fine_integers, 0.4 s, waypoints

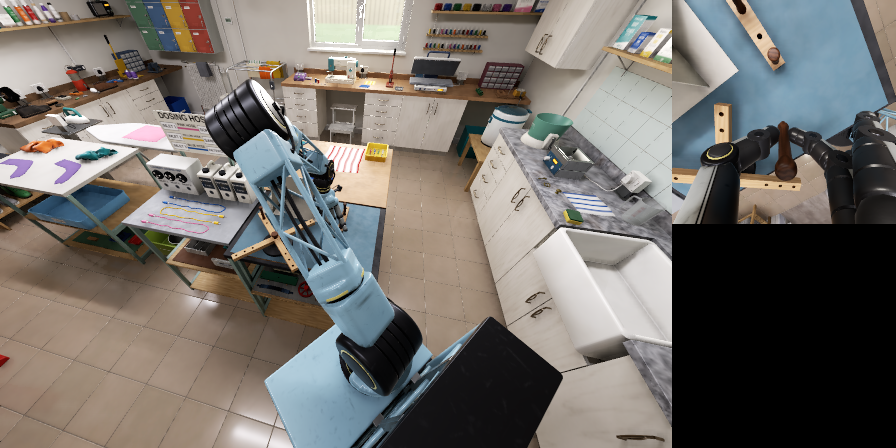R 621 -260 182, -5 -1 -100, -100 -3 5, 8, tips 0 -17 175, 30 102 174, 0 14 178, -30 100 175. Base. Camera 3 154 947, 54 -41 -73, -61 -79 0
62117,-25968,18184,22298,-21562,-427,827,0,-1719,17506,3034,10172,17413,0,1438,17759,-3034,9990,17457,0,0,0

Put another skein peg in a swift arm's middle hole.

61070,-9492,16098,23668,-20170,-366,0,0,-750,17110,3034,10814,16947,0,-265,17026,-3034,9961,17472,-4,1,-1
